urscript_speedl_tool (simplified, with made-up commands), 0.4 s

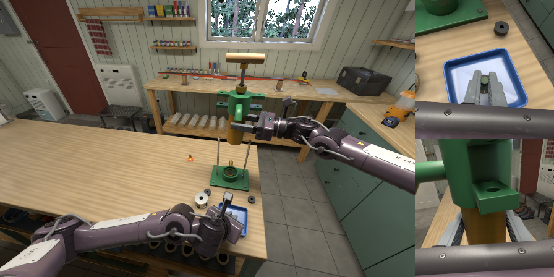R 100 283 473, -93 5 37, 37 0 93, 58. L 85 557 277, 41 71 57, 81 0 -58, 11. Base. Camera 589, 0 60 80, 100 0 0

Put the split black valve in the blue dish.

right: speedl(in_tool([0.000, 0.000, 0.000, 0.00, 0.00, 0.00]), a=5)
right: rq_move(145)
left: speedl(in_tool([0.000, 0.000, 0.000, 0.00, 0.01, 0.00]), a=5)
left: rq_move(189)
set_base([0.000, 0.000, 0.000])
